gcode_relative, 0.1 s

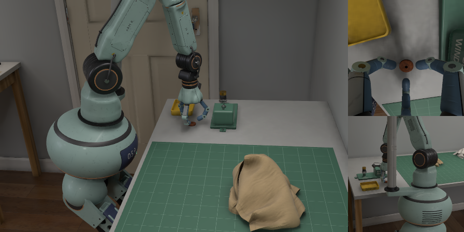R 213 207 796, 0 0 -100, 83 -56 0, 45, tips 0 -30 133, 26 15 133, -26 15 132. Base. Camera 670 -1220 1549, -31 84 -44, 95 32 -5

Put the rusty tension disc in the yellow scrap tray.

G91 G1 X0.3 Y-0.3 Z-1.7
